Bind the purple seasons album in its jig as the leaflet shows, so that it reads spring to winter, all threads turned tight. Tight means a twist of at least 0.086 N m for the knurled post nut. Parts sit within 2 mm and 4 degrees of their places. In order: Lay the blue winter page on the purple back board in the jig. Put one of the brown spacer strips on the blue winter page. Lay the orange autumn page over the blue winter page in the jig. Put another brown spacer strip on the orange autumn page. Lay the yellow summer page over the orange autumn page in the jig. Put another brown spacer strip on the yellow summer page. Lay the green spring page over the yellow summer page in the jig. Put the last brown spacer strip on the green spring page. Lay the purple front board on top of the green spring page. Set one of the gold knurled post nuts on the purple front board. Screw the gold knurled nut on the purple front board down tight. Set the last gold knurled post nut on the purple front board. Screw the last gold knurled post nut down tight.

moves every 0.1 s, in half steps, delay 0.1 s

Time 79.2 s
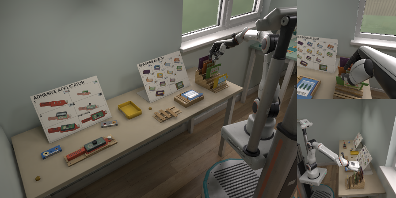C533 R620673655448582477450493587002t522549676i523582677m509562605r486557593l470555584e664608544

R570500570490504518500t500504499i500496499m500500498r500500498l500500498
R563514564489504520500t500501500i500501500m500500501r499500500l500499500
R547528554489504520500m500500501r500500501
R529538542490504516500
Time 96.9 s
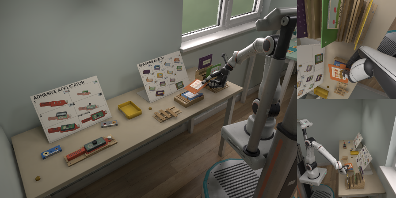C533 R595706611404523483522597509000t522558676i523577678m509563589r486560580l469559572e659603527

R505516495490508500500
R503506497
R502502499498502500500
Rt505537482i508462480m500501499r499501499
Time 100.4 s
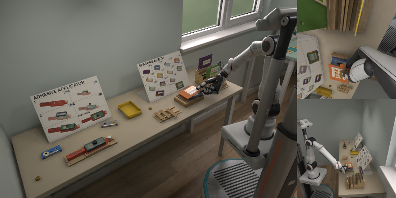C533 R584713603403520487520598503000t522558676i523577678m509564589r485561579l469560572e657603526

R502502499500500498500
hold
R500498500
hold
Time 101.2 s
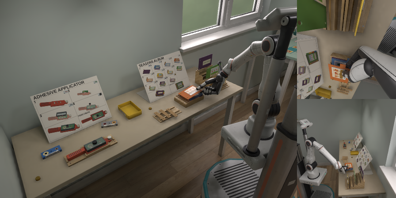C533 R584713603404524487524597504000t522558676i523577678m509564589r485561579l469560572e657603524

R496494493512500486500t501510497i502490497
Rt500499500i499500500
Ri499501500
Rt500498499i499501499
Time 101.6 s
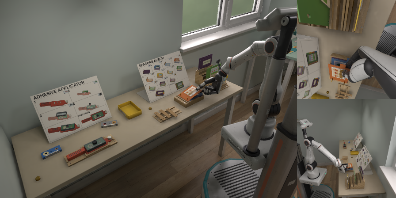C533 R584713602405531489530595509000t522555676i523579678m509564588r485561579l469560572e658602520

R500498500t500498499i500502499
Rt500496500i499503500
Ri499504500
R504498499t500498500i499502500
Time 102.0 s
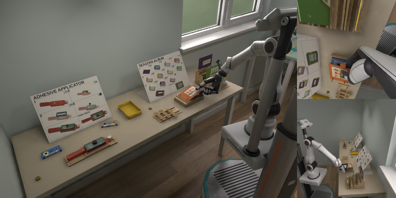C533 R583713602405531489530595509000t522552676i523582678m509564589r485561579l469560572e658602520

R512498501r501500500l499500500
R522498501
R532498504
R538498505t500496500i500504500m500500503r500499502l501498503
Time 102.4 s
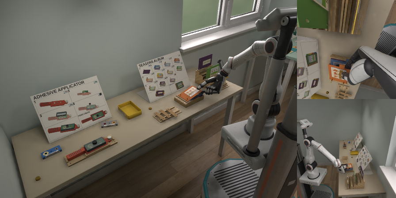C533 R588713603405531489530595509001t522551676i522583678m509564588r486561579l467559572e658602519

R534492504504496499500t500489501i499510500m500495506r500495505l501499503
R527484500507490496500t500484501i499515500m500499508r499497509l502497507
R516472500512484493500t500482501i499518501m500499511r499499506l501499504
R506462499519478490500t500482500i500518500r500500504l501498507
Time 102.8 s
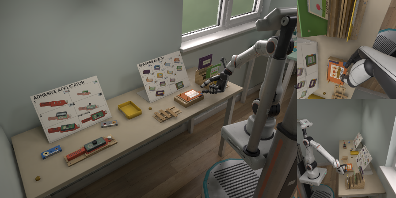C533 R594710603407534485532593516024t522536677i522598678m509562598r486557587l469556578e659602517

R495460495523472489500t500482500i500518500m500500507r500500503l501499506
R486464488521472489500t500482500i500517500r500499504
R474472481521472489500t500482500i500517500m500500502r500500503
R462480477523472489500t500482500i500517500r500500503
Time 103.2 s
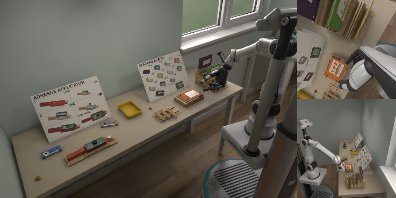C533 R591703600415546472534586539058t521513677i522621678m509562605r486556591l470555584e660602510

R455486473523472489500t500484500i500515500m500500501
R454490468523472489500
R454492468521472491500
R452490468521472491500
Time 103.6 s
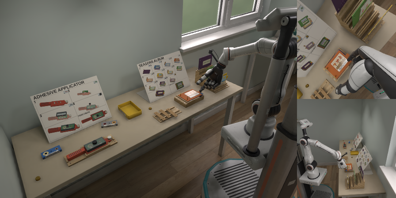C533 R582701593427558464530574560081t521497677i521636678m509562605r486557593l470555584e662602506

R452490468523472489500
R453490466523474489500
R453492466521474491500
R453492466521472491500
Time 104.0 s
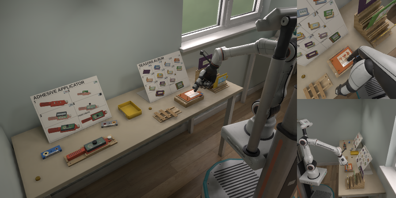C533 R572700586441571461522560577081t521497677i521636678m509562605r486557593l470555584e664602505

R453492466523472491500
R453492466523472491500
R453498466521472491500
R453506464521472489500
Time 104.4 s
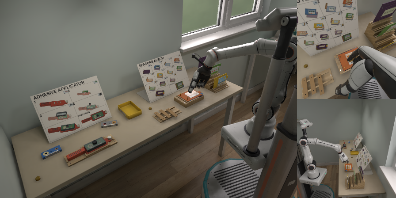C533 R561700579456582463508544589081t521497677i521636678m509562605r486557593l470555584e665602506

R451510464523472491500
R451512464521474491500
R453514464521474491500
R454514462523472491500
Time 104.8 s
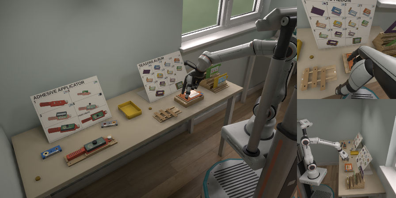C533 R551703571471591470491529595081t521497677i521636678m509562605r486557593l470555584e661602510

R454514460523472491500
R452514460521472491500
R452516462521472491500
R454516462521472491500
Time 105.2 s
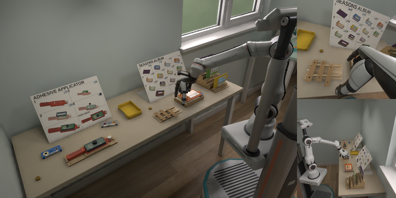C533 R541707563485597482472514595081t521497677i521636678m509562605r486557593l470555584e655602512

R455518463521472491500
R459520465521474491500
R468532470518476492500
R475542477516478494500
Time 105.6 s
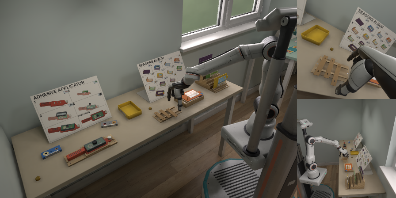C533 R532712557496600496454502589081t521497677i521636678m509562605r486557593l470555584e646603513

R485544486514482495500
R492538492511488496500
R499522496504494499500
hold
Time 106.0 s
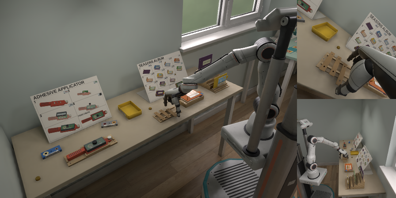C533 R530721555500600503445497584081t521497677i521636678m509562605r486557593l470555584e640604514

R501498502500500502500
hold
R502498500
hold
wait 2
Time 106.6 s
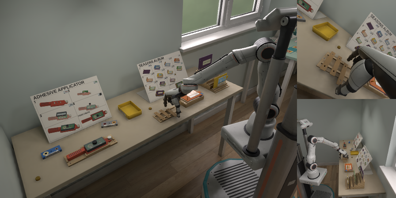C533 R530721555499600503445497584081t521497677i521636678m509562605r486557593l470555584e640604514

hold
R504498501
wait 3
R502506500
R501512502
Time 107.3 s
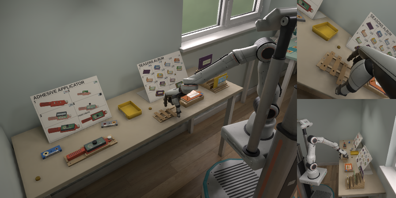C533 R530721555499600503445497584081t521497677i521636678m509562605r486557593l470555584e640604514

R501516502
R502514500
R504514501
R504512501
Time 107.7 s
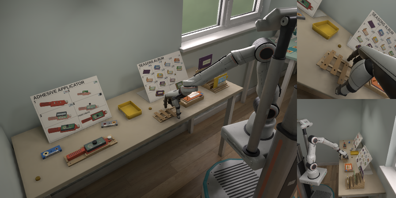C533 R530725555499600503445497583081t521497677i521636678m509562605r486557593l470555584e638604514

R502508500
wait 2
Rt500502500i500498500
Rt500504500i500496500
Rt500504500
Rt500504500i500496500
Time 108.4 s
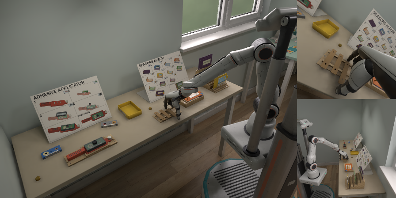C533 R530726555499600503445497584074t522501677i522632678m509562605r486557593l470555584e638605514

Rt500504500i500496500
Rt500504500
Rt500504500i500496500
Rt500499500i500501500
Rt500503500i500497500m500500499r500501499l500500499
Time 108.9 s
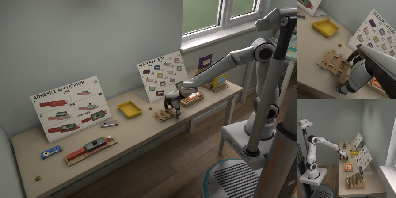C533 R530726555499600503445497584070t522504677i522629678m509562605r486557593l470555584e638605514

Rt500507501i500493501m500499495r500500496l501500496
R502496500r500500496l501501496
R503488503t500507500i500493500m500500495r500500496l501501496
R507478506i500493500m500500495r500500496l501501496
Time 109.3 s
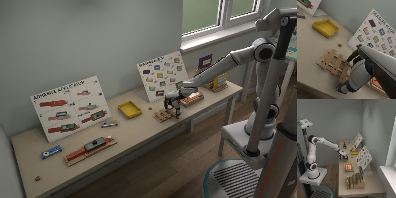C533 R530725555499600503445497584068t522505677i521628679m509561600r486557589l470556580e638604514

R515468516r500501496
R522458528m500500496r500501496l500501497
R532454545498498500500m500500496r500501496l500501497
R544454558
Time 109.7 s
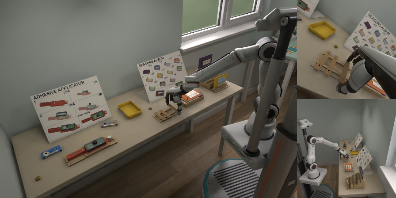C533 R534717561499600503445497583068t522505677i521628678m509561595r486558584l470558576e646603514

R550460565500498500500m500500496r499501497l500501497
R550464567500496500500
R551472570m500501497r499502498l500501498
R552480568500498500500
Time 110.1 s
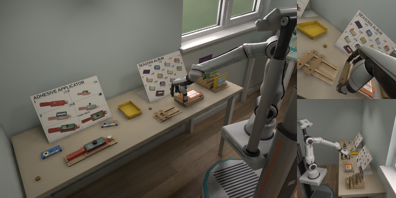C533 R545709576499600502443498582068t522505677i521628678m509562591r486559581l469559573e655602513

R550490565m500502499r500502499
R549496563502498500500
R541500553
R531500540
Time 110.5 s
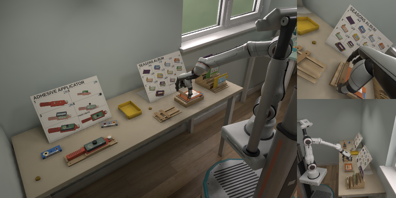C533 R555708589498600502441498581069t522505677i521628678m509564589r486560580l469559572e658602512

R517500523
R508500508
hold
R502498500
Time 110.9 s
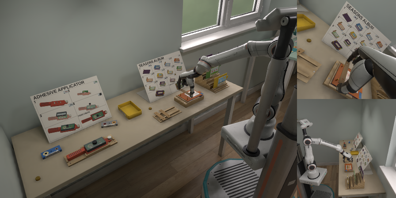C533 R557709593499600502441498581069t522505677i521628678m509564589r486560580l469559572e658602512

hold
hold
hold
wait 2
R499506498
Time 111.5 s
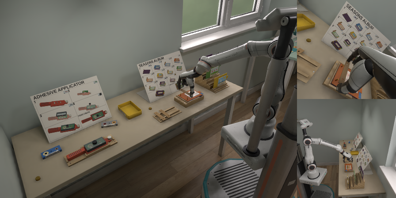C533 R557709593499600502441497581069t522505677i521628678m509564589r486560580l469559572e658602512

R495514495500500498500
R493518494
R491516494
hold
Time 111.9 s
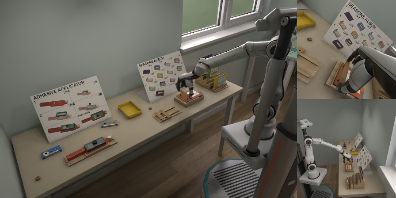C533 R555712592500600502441498581069t522505677i521628678m509564589r486560580l469559572e655602514

hold
R502498499502500500500
hold
R502498500
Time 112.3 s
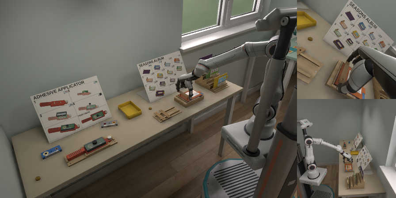C533 R555713591500600503441497581069t522505677i521628678m509564589r486560580l469559572e655602514

hold
R502500500
R502504500
R501504502
R502504500
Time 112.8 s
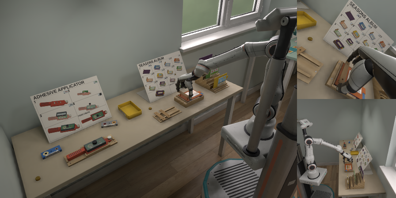C533 R555713591500600503441497581069t522505677i521628678m509564589r486560580l469559572e655602514

R502502500
R502504500
hold
R502502499
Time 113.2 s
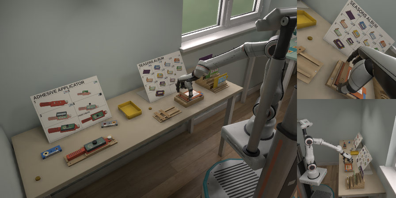C533 R555714592500600503441497581069t522505677i521628678m509564589r486560580l469559572e654602515

hold
hold
R502498500
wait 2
R502504500
R502510500
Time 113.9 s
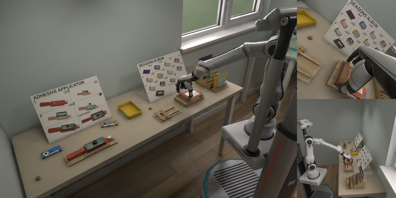C533 R555715592500600503441497581069t522505677i521628678m509564589r486560580l469559572e654602515

R502512500
R502510499t499505500i500495500
Rt500502500i500498500
Rt500499500i500501500
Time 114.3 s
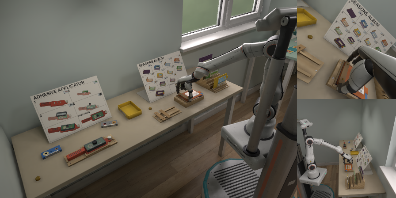C533 R555717592500600503441498581070t521505677i521628678m509564589r486560580l469559572e653602515

R502500500i500501500
Rt500498500i500502500
Rt500497500i500502500
Rt500494500i500505500m500499502r500499502l500499502
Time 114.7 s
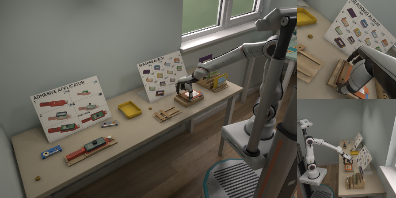C533 R555717592500600503441497581072t521503676i521630678m509564589r486560580l469559572e653602515

Rt500494500m500499508r500498506
Rt500495500m500499508r500499505l501497507
Rt500498500m500500509r500498509l501499505
R504496501t500501500m500500508r500499507l501499503
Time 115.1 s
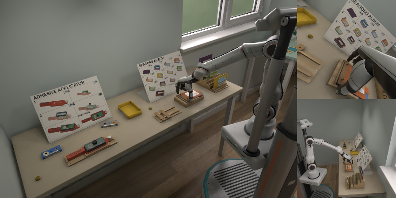C533 R555718592500600503441498581081t521496676i521634678m509562597r486559585l469556577e653602515

R506482501r500499507l500500502
R512468503498500501500t500503500i500497500m500500504l501499506
R532458512496502507500t500508500i500491500
R553456521493502511500t500513500i500488500
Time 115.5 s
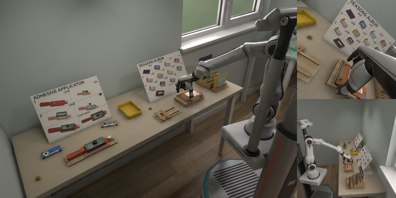C533 R557713592499600502442498581077t521499677i521633678m509562605r486557594l470556583e657602513

R568460527493502513500t500512500i500488500
R573464532493502513500t500512500i500488500
R576466533493502513500t500511500i500488500
R575466530490502514500t500510500i500488500
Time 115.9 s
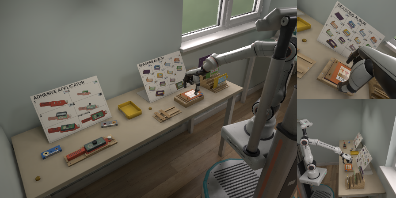C533 R571705598489599497443496582054t521514677i521616678m509562605r486557594l470556585e666602504

R577466531490502514500t500510500i500488500
R584464537492502515500t500509500i500488500
R593464543492502517500t500509500i500488500
R597470548490502516500t500510500i500488500
